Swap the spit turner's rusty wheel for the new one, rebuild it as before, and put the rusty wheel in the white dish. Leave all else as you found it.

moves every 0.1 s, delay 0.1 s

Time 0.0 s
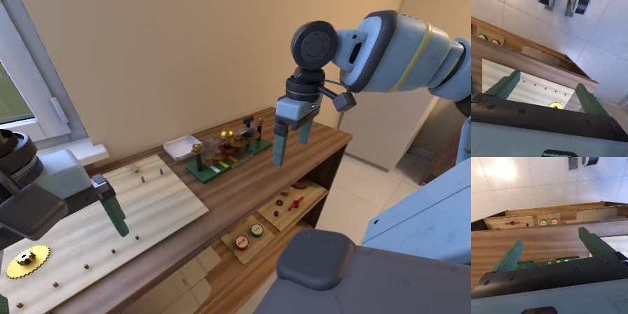C534 R532562346501600500435501424110e605520328 L449561281500600500435499424110e409517217 E451535

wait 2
B501497500
B502494499
B502491498
B503489498
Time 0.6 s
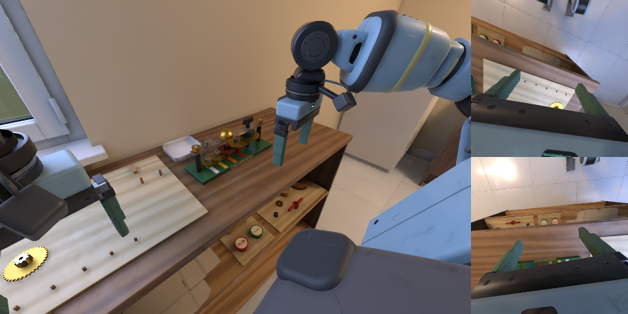C534 R532562346501600500435501424110e605520328 L449561281500600500435500424110e409517217 E451535

B504486498
B505484498
B505481497
B506479497
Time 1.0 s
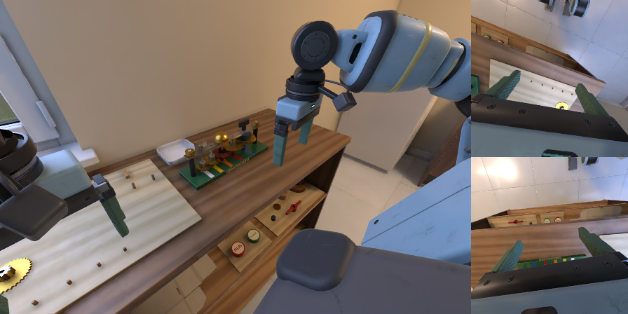C534 R532562346501600500435501424110e605520328 L449561281500600500435500424110e409517217 E451535

B507476496
B507474496
B508472496
B508470496
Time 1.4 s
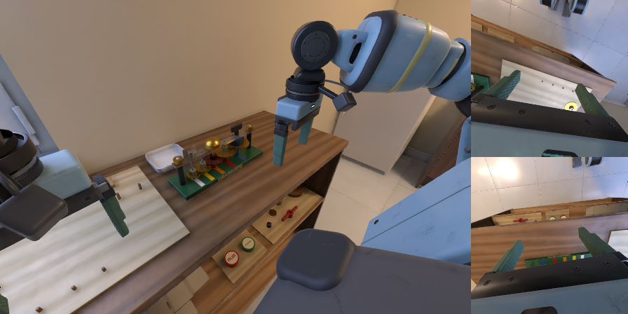C534 R532562346501600500435501424110e605520328 L449561281500600500435499424110e408517217 E451535

B509468495
B509466494
B510465494
B510464495
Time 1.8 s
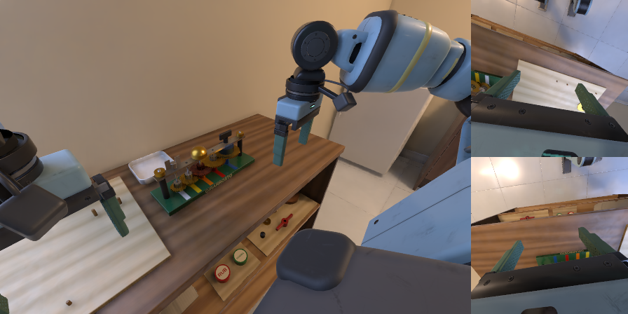C534 R532562346501600500435501424110e604520326 L449561281500600500435499424110e408517215 E451535

B510463495
B511462494
B511461493
B511460494
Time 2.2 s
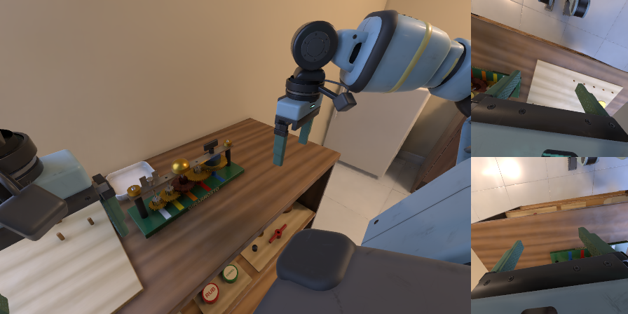C534 R532562346501600500435501424110e605520328 L449561281500600500435499424110e409517217 E451535

B511460494
B511460494
B511460494
B511460494
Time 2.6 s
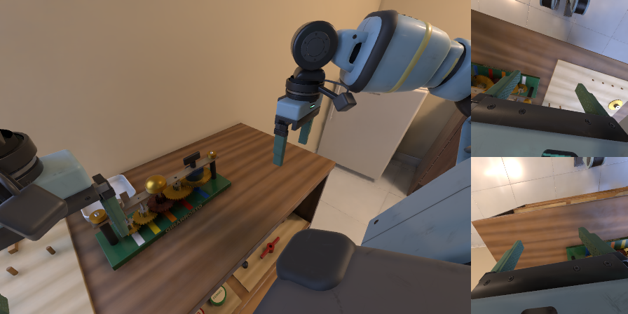C534 R532562346501600500435501424110e605520328 L449561281500600500435499424110e409517217 E451535

B511460494
B511461494
B511462494
B510463494
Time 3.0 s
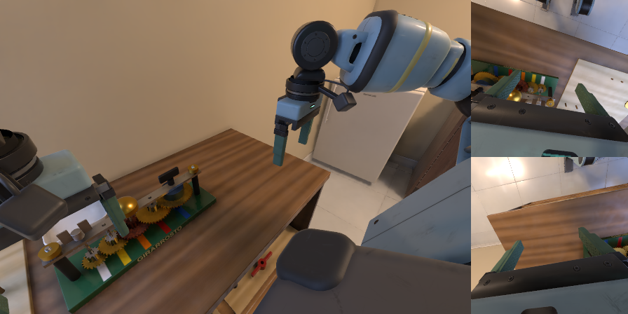C534 R532562346501600500435501424110e605520328 L449561281500600500435499424110e408517216 E451535

B510464494
B510465495
B509467495
B508469495
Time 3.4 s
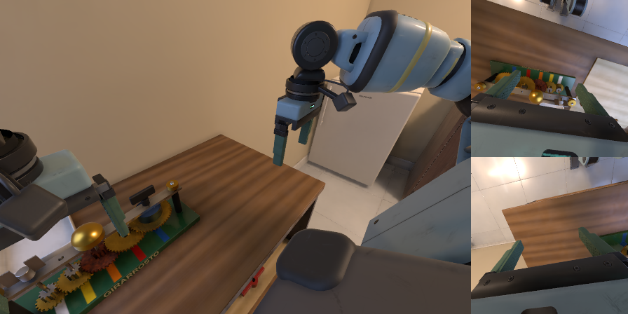C534 R532562346501600500435501424110e605520328 L449561281500600499435499424110e409517216 E451535

B508470495
B508472496
B508474496
B507477496
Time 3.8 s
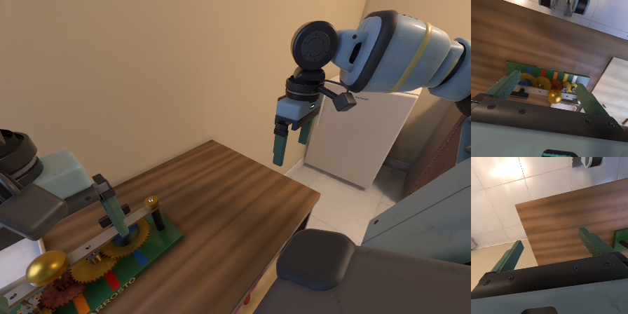C534 R532562346501600500435501424110e605520328 L449561281500600499435499424110e408517216 E451535

B506479497
B505482497
B504484498
B503487498
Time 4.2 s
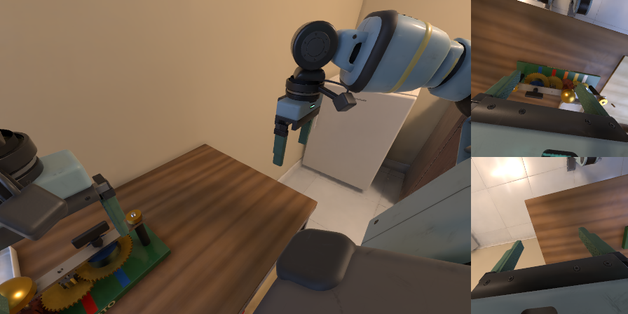C534 R532562346501600500435501424110e605520328 L449561281500600499435499424110e408517216 E451535

B503489498
B502492499
B502495499
hold
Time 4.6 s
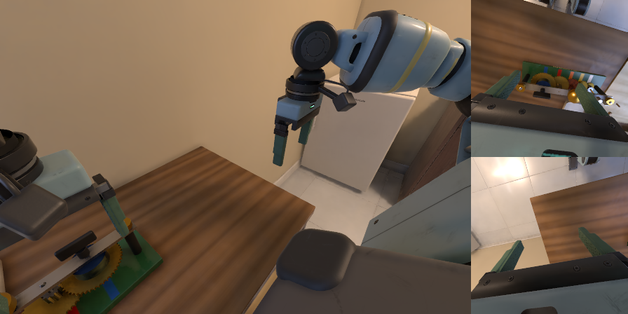C534 R532562346501600500435501424110e605520328 L449561281500600499435499424110e408517216 E451535

hold
hold
hold
hold
hold
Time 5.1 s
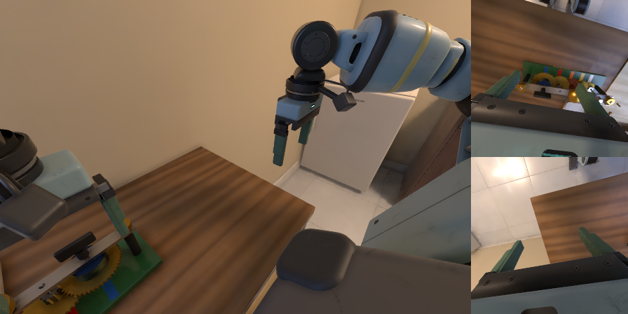C534 R532562346501600500435501424110e605520328 L449561281500600500435499424110e408517217 E451535

E513504
E538512
E573522
E605533
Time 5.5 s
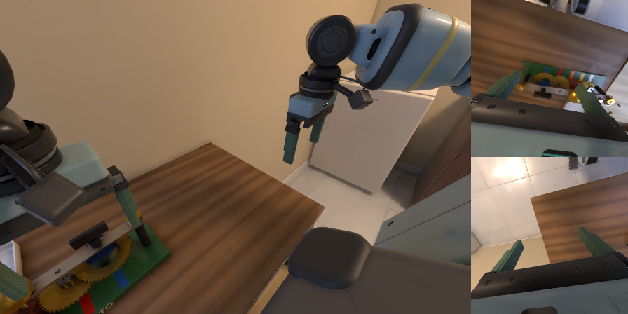C536 R547561342501600500426501433110e617519314 L456560288500600500426499433110e408516229 E459537

E629540
E640543
E637542
E619537
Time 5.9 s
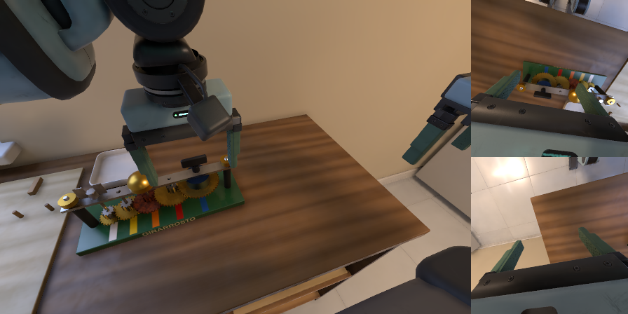C546 R599558301501600500401501483110e644516240 L494557304499600500401499483110e421513281 E491547

E589528
E553516
hold
hold
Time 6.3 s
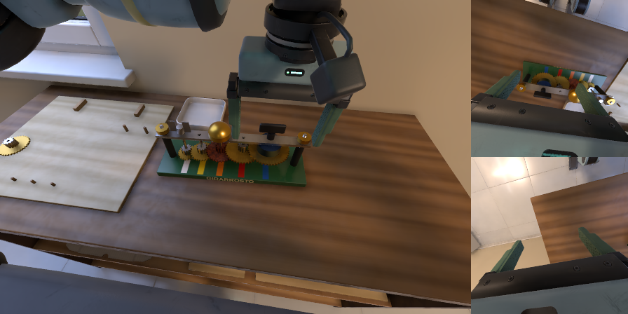C552 R616556269501600499401501514110e639514198 L516555304499600500401499514110e440511304 E509552

hold
hold
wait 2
L500500500500523500500
L500500500500546500500
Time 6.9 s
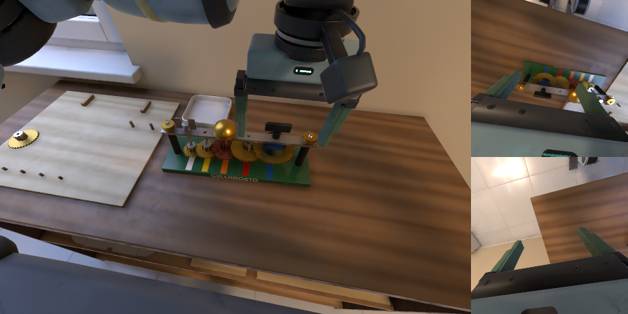C552 R616556268501600499401501514110e639514196 L517555304499600500402499518110e441512305 E509552

L500500500500555500500e502509503
L499500501501552500460
L492499504501536500460
L483498509500519500460
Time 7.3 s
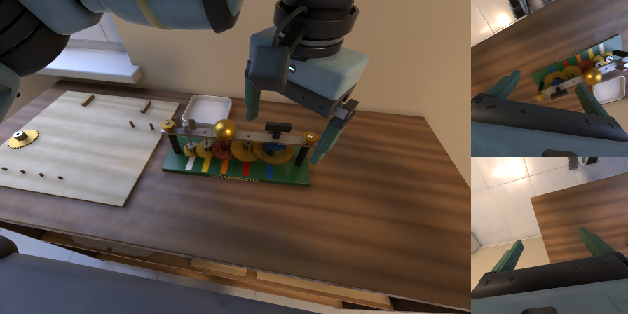C552 R616556268501600499401501514110e639514196 L516555304500600501441499581099e440516306 E509552

L473496516500514500460e472498500
L465496521500516500460e464492497
L460496523500518500461e461498497
L458497523500519500500e462504497
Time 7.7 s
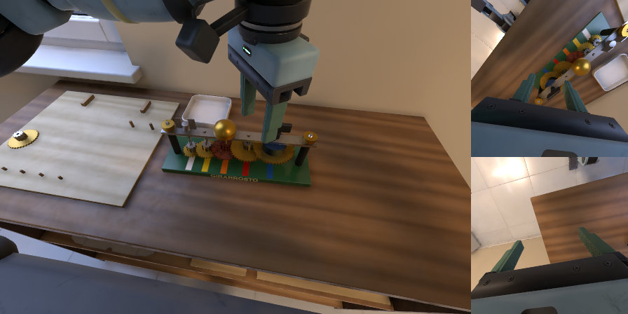C552 R616556268501600499401501514110e639515196 L504554311500600501462499592041e426515305 E509552

L458498524500519500500e461499493
L458499524500519500500e465499492
L459500523500519500500e468505493
L461504522500518501500e471510494
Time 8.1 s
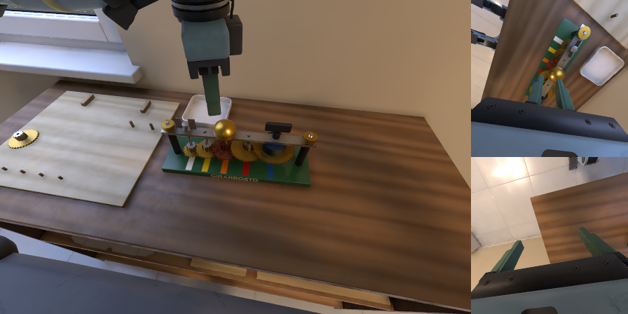C552 R616556268501600499401501514110e639514196 L485553321501600500489500599024e410517302 E509552

L470508518500515501500
L480511512500511500500
L491508505501506500500
L497504501
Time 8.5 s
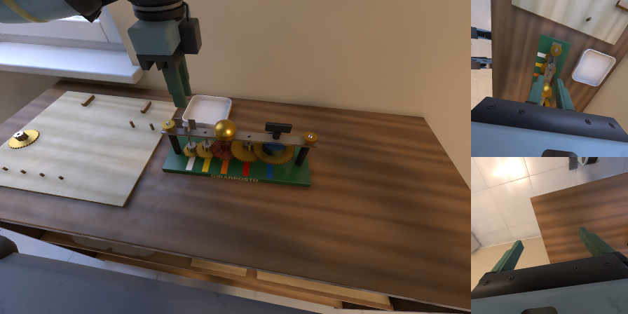C552 R616557268501600499401501514110e639515196 L473557327500600500509500600024e403521300 E509552

L500502500
hold
hold
hold
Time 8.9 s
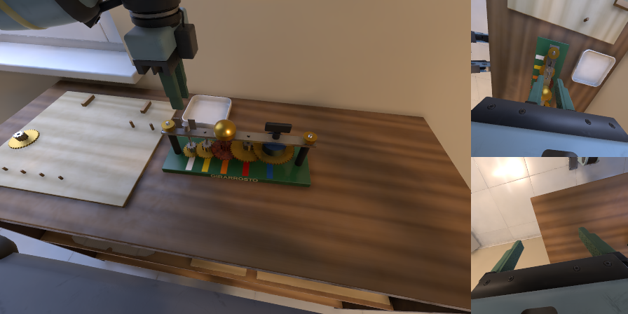C552 R616557268501600499401501514110e639515196 L473558327500600500510500600024e403521301 E509552

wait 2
R500501501500500501500
R500502501501499502500
R500503502502498503500
R500504503502496504500
R500506504502495506500
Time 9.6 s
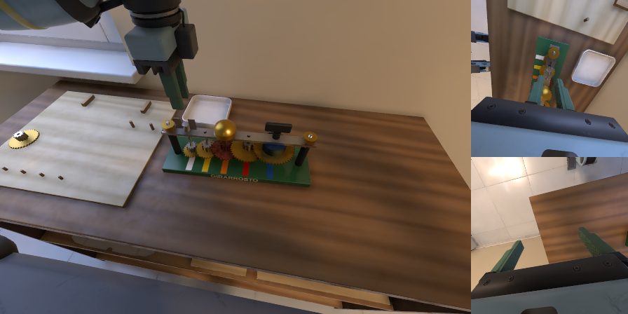C552 R616557269497600501401497512110e640518196 L473558327500600500510500600024e403521301 E509552

R499507506503495507500
R497508508504494507500
R496509510505492508500
R494510512506490509500e505525504
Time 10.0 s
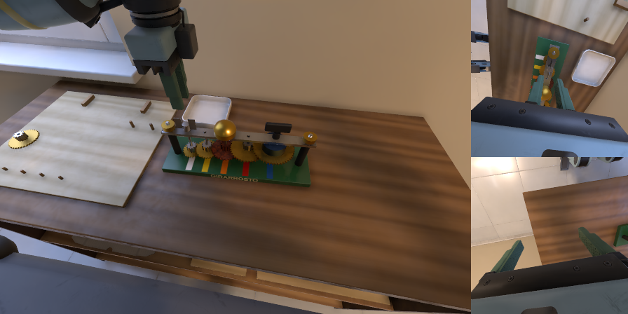C552 R615561272487599505401486503110e642526197 L473558327500600500510500600024e403521301 E509552

R491510515506488510500e505528510
R488510518507487510500e505527515
R484509520507486509500e503529517
R480507523509484509500e503528523
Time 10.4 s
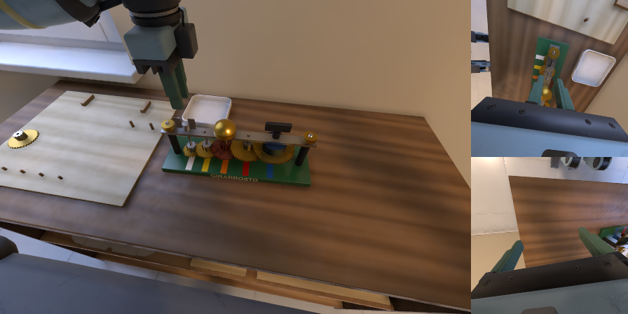C552 R611564278470595510405472483110e644538203 L473557327500600500510500600024e403521300 E509552

R477507525509482509500e501525527
R474505528509481508500e499522532
R470501529510480506500e497518536
R466499529510478505500e495513539
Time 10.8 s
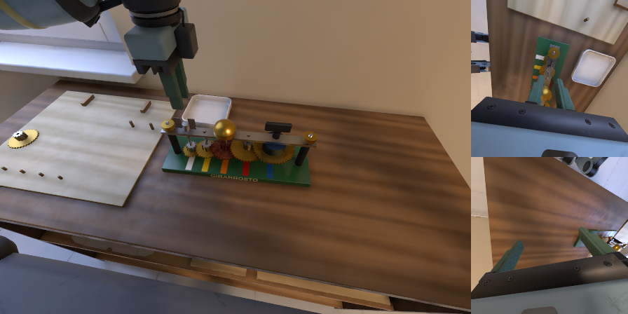C552 R600567289455589512418465454110e643548216 L473557327500600500510500600024e403521300 E509552

R463497529509478504500e493508542
R462495529507480503500e490504545
R460493528505482501500e486500549
R459491527504482498500e482493552
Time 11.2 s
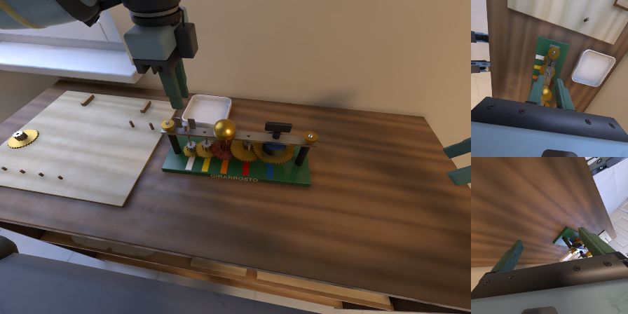C552 R584565302448585506439468428110e638550236 L473557327500600500510500600024e403521300 E509552

R458489524503483495500e480488549
R459487521503483494500e477483547
R460486518503484492500e475478543 L500500500
R462486516503485490500e473474539
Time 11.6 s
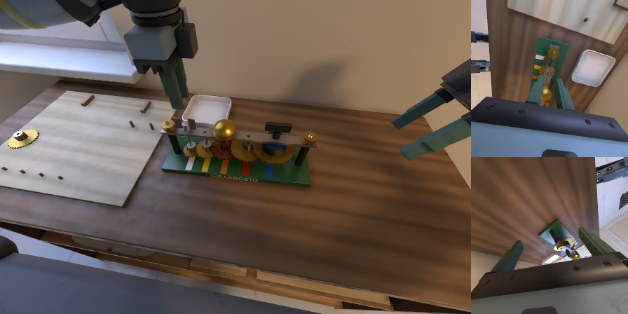C552 R567560311453588497458475413110e628543257 L473557327500600500510500600024e403521301 E509552

R465486514504486489500e473471533
R468486511504487489500e471470530
R471486509503489488500e472469525
R474487508503490488500e472469520 Le500500500
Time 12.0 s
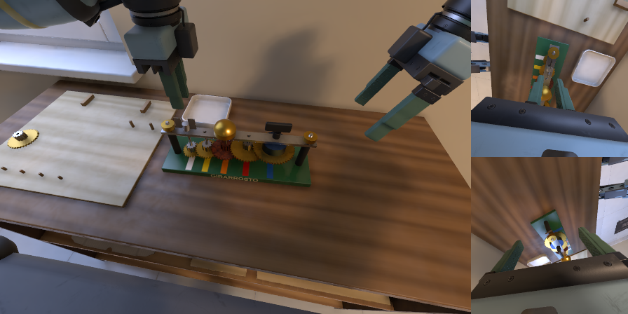C552 R552554317469595494474485405110e615530270 L473557327500600500510500600024e403521300 E509552

R478488506504491488500e474471515
R482489505504493489500e476472511
R485489505503494490500e477475509
R488490504503495491500e480478506
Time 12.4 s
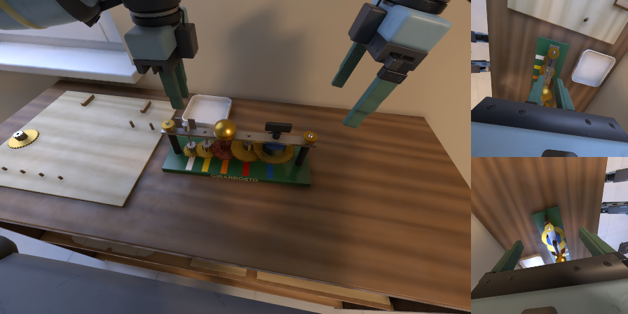C552 R543549319487599496484494401110e604518275 L473557327500600500510500600024e403521301 E509552

R490492503503496492500e484484504
R492494502502497494500e487488503
R495496501501498495500e490491502
R497497501501499497500e494492500
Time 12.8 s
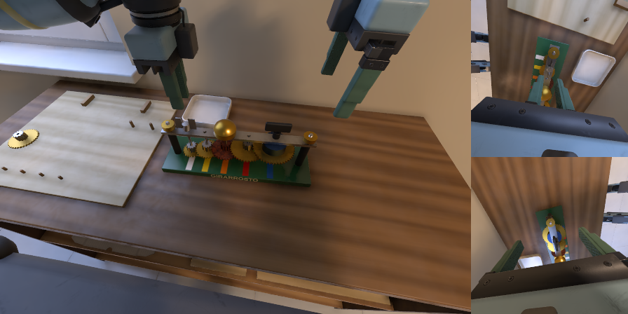C552 R539546320498600499489499401110e598512277 L473557327500600500510500600024e403521301 E509552

Re498497500
hold
hold
R491504501500500500460
